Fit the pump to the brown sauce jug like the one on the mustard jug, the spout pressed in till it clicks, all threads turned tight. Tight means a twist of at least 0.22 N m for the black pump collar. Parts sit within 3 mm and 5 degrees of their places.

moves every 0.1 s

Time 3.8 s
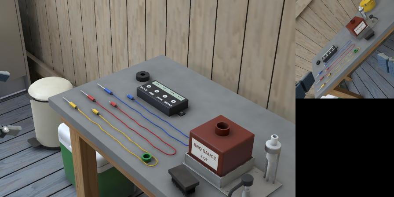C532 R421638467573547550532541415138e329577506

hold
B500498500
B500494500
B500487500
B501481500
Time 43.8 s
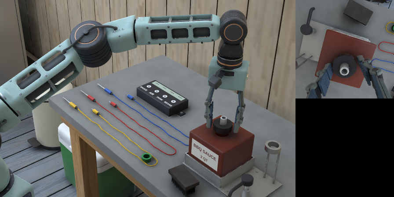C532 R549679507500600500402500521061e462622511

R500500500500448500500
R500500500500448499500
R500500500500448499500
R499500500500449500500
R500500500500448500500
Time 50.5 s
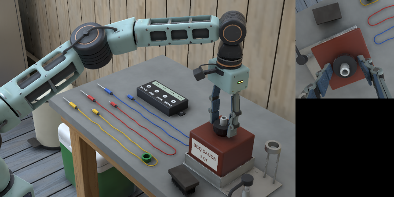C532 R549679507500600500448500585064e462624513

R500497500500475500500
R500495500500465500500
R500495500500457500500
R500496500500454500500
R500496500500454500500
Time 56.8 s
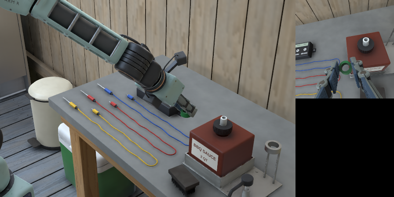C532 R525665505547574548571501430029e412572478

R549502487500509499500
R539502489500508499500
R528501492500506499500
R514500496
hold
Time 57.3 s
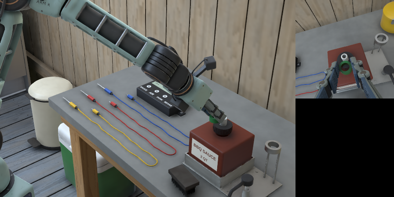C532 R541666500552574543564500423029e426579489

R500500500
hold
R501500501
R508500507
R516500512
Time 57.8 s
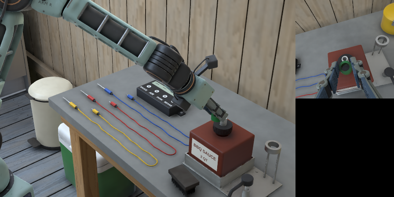C532 R543666502552574543564500423029e427579490

R517503513
R514505510
R507504505
R503501502
hold
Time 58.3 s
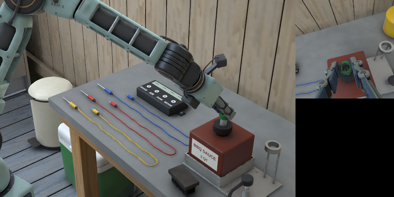C532 R548667506552574543564500423029e432583494

hold
hold
R499500500
R499501500
R499502500
R500504500
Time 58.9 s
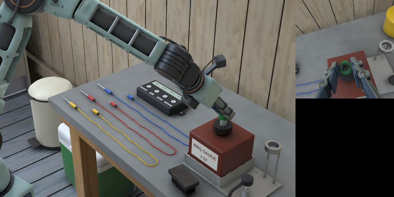C532 R548668506552574543564500423029e432583494

R500505500
R500505500
R500505500
R500506500
R500506500
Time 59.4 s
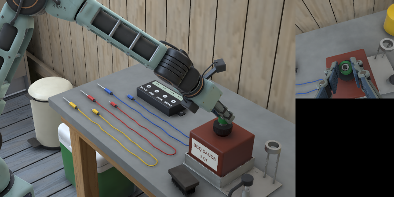C532 R548671506552574543564500423029e433583494

R500505500
R500506499
R500506499
R500506500
R500505500
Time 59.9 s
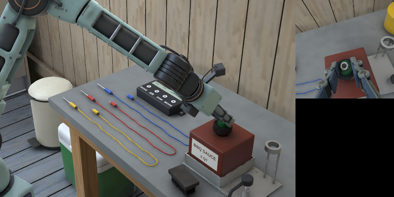C532 R548673506552573543564500423029e434584494

R500500500
hold
hold
hold
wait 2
R500500500500500500513
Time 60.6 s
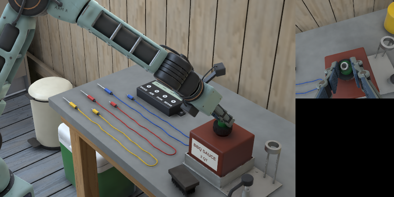C532 R548673506552574543564500423029e434584494

hold
hold
hold
hold
hold
R497488496
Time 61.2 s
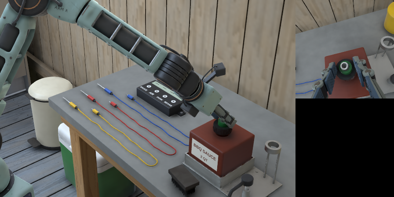C532 R548673506552574543564500423042e434584494

R496477489500500500503
R501476476501500499500
R509483464502499498506
R515492457503499497500
R518500455503499497503
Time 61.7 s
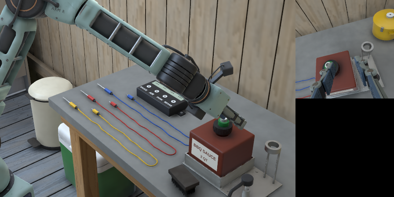C532 R551664489554571546565500424050e435583488

R519509457503499496500
R518516459503499496503
R514526468503499496500
R511536478503499496503
R506544489503500496500
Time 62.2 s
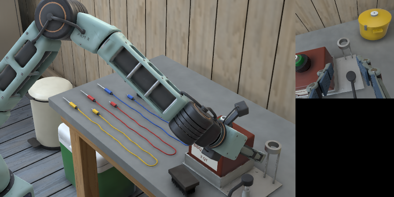C532 R559678472557564551567500425058e452592480

R502546495503500496500
R500537500502500497500
R499527500501500498500
R499514500
hold
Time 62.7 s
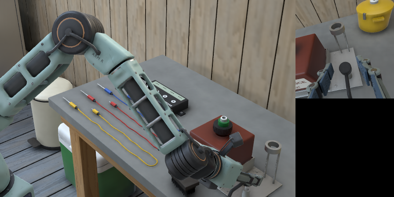C532 R559693471560560553567500426058e460599477

hold
hold
R501507502500501500493
R502514503500503500485e505507507
R503516504500503501500
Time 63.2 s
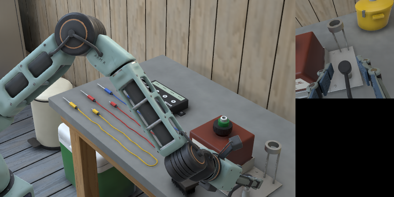C532 R560697472561560552565500424058e461601479

R502513503500503500500
R501508501
hold
hold
R500500500500500500478
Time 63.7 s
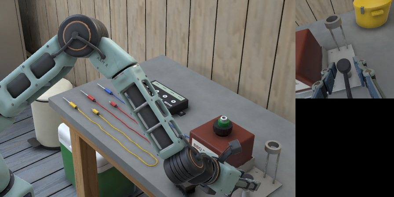C532 R560700472562560550563500423041e462602480

hold
hold
hold
hold
hold
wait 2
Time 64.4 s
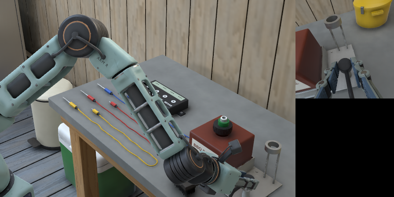C532 R560700472562560550563500423030e462602480

R499490500
R499479499
R499469499
R500464500500500501500
R500458500
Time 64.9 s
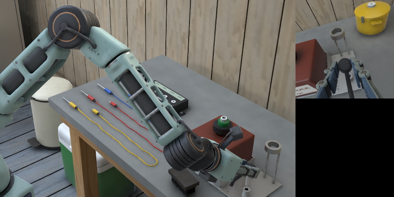C532 R560690472562560550563500423031e457596480

R499454500499500501500
R498453502
R495454504499500501500
R488459511
R480465519500500501500
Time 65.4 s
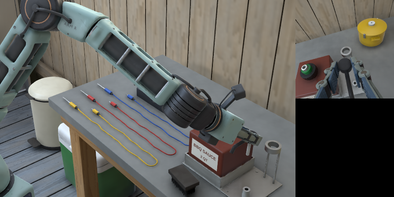C532 R557663475561562549563500422031e443585480

R473477526499500501500
R468487531499500501500
R466494533
R466498531500500501500
R472500525499499502500
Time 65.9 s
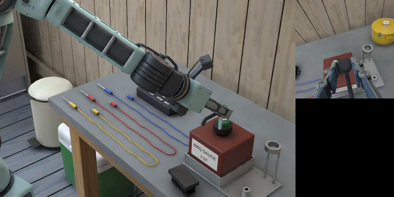C532 R542655489561563548562499422030e420574478

R481500518
R491500510
hold
hold
hold
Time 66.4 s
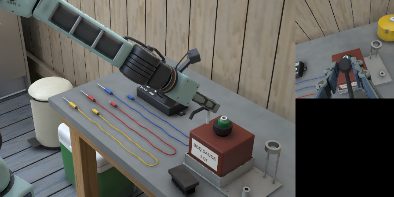C532 R535655496560564548563500422030e415572476

R508500506
R517500513
R522501518
R523500519e518509520
R519502515e515509517
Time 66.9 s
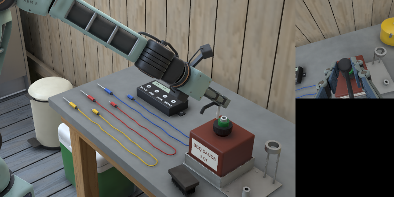C532 R544655502559565548563500422030e422576483

R514505511e512507512
R507503505
hold
hold
hold
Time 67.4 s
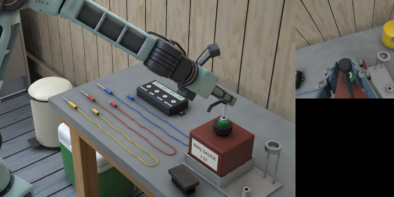C532 R547657505560564548563500422030e425578486

hold
R500501500
R500502500
R500502500
R500502500
R500503500
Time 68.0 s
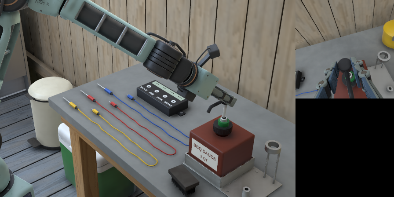C532 R547657505560564548563500422030e426578486

R500504500
R500500500
hold
hold
hold
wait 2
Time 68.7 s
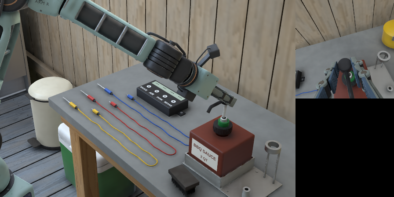C532 R547657505560564548563500422030e426578486

R500499501498501500500
R500498501496502500500
R500498501497502500500
hold
hold
hold
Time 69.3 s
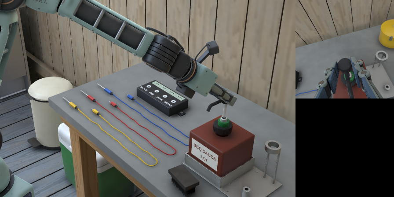C532 R547657506561566544561497421030e424577487

hold
R500501499
hold
R500502499
R500503500
R500503500
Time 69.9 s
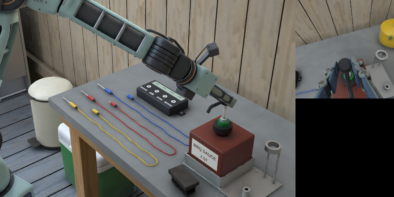C532 R547658505561566544561497421030e424577487

R500503500
R499504500
R500505500
R500506500
R500506500
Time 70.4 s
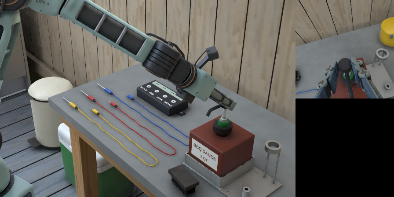C532 R547660505561566544561497421030e425578487

R500505500
R500505499
R500506499
R500506500
R500506500
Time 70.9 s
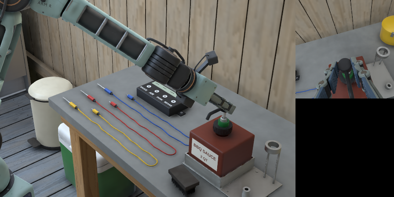C532 R547663505561566545561497421030e426578488

R500500500
hold
hold
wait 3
R500503500
R500505500
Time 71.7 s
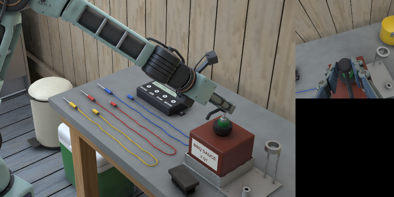C532 R547663505561566544561497421030e426578488

R500507500
R501509500
R501511500
R501513500
R501514500
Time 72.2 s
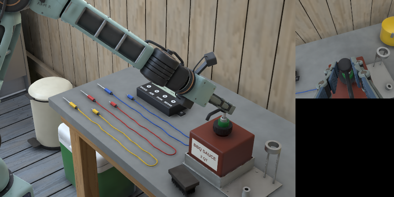C532 R547663505562564545561497421030e427578488

R501514500
hold
hold
R501511500
R501507500
R501504500
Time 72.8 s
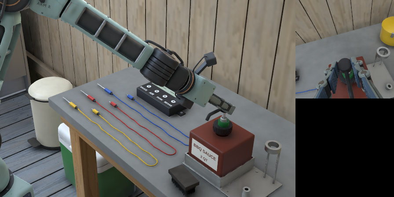C532 R547663505561565545561497421030e427578487

R501501500
R501500500
hold
R501499499
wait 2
R501499500500500500515
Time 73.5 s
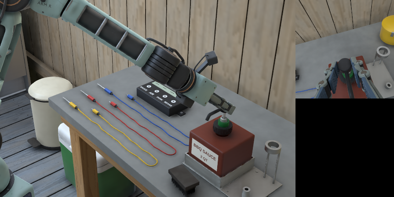C532 R547663505561566544561497421030e426578488

hold
hold
hold
R498496498500500500504
R494487496
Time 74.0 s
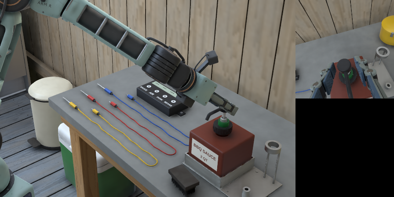C532 R547662505561566544561497421050e426578487

R490477493500500500507
R486470490
R483467488500500500511
R482467486
R484472487500500501507
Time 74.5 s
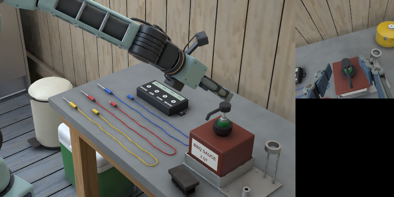C532 R539646499561566544561496421066e413572478

R488480491
R493488495
R497495498
hold
hold
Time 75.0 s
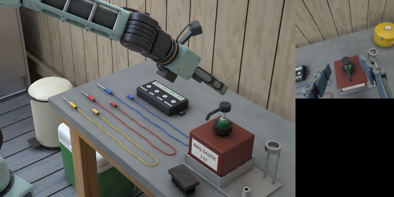C532 R536640497561566544561497421070e408571472

hold
hold
hold
hold
hold
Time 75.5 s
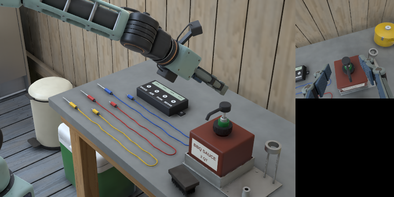C532 R536640497560566544561497421070e409571473

hold
hold
hold
hold
hold
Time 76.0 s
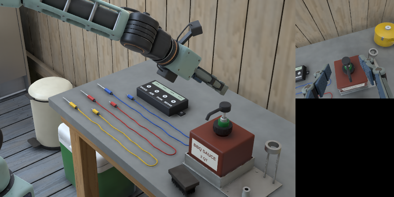C532 R536640497560566544561497421070e409571473

done
